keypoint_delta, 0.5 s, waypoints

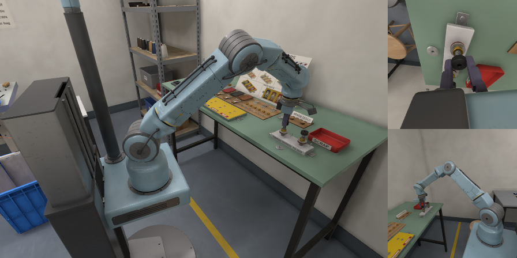R 374 447 771, 0 100 0, 58 0 82, 24. Base. Camera 1386, -2 52 86, 100 3 0

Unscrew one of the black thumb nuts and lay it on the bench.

R506502499518500500478500496 B500500500
